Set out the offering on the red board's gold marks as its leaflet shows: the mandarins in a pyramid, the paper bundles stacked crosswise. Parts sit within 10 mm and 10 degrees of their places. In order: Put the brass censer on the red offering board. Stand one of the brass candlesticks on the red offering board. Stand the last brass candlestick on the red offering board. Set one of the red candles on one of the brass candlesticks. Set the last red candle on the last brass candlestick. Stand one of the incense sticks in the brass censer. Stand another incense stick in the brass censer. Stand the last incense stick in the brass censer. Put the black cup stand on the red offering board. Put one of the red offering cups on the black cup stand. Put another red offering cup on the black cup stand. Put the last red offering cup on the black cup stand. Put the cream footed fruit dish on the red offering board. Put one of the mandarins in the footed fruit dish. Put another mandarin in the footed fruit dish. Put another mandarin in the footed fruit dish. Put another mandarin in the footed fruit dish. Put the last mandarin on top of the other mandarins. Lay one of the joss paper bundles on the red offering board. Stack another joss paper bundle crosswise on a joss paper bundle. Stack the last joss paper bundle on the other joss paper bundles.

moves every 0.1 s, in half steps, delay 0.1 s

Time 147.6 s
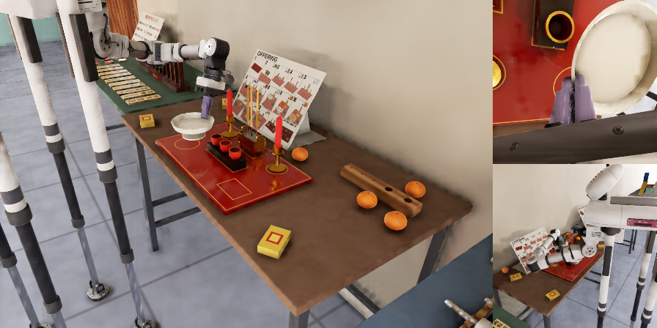C529 R462622555479592468449462423003e407585631

R475552559499520502500e455488517
R486554533500512500500
R494546514500506500500
R499526502
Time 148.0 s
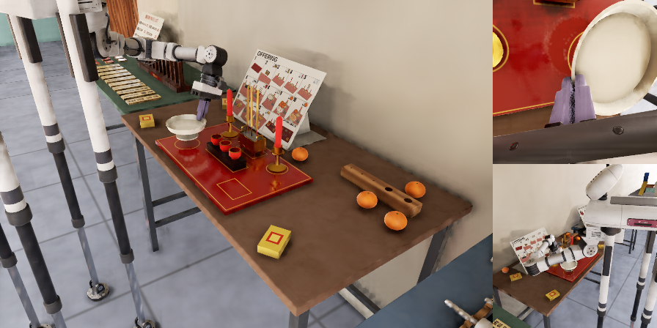C529 R456632568474592471438461431003e397583635

R500508500
hold
hold
R500506500
R501514502
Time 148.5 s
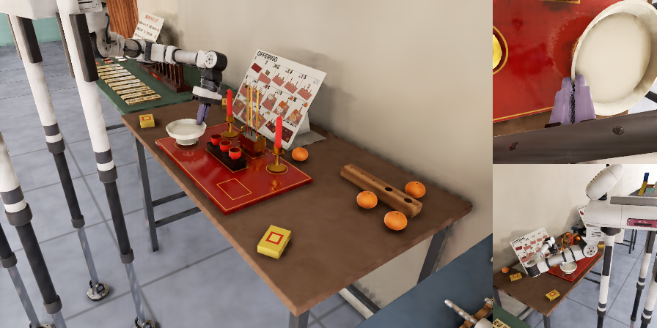C529 R456635568474592472438462432003e397584635

R501516502
R500514500500502500519
R499508498
R499504498
